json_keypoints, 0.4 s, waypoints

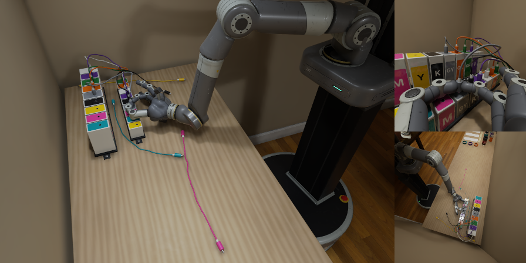R 706 -399 77, 64 -77 -3, -77 -64 0, 4, tips 0 -17 156, 30 94 176, 0 11 159, -30 95 176. Base. Camera 929 532 813, -35 -62 -70, -87 50 0
{"arm": {"points": [629.0, -306.7, 80.5, 715.0, -391.2, 77.1, 696.3, -406.7, 77.0], "thumb": [0.0, -16.7, 156.5], "index": [30.3, 94.3, 176.1], "middle": [0.0, 11.0, 159.1], "ring": [-30.3, 95.3, 176.4]}, "base": [0.0, 0.0, 0.000]}

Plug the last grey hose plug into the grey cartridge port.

{"arm": {"points": [628.6, -306.5, 56.7, 712.5, -392.7, 51.8, 697.1, -405.4, 51.7], "thumb": [0.0, 3.0, 143.8], "index": [30.3, 94.9, 176.4], "middle": [0.0, -21.0, 134.1], "ring": [-30.3, 95.6, 176.3]}, "base": [0.1, 0.0, 0.000]}
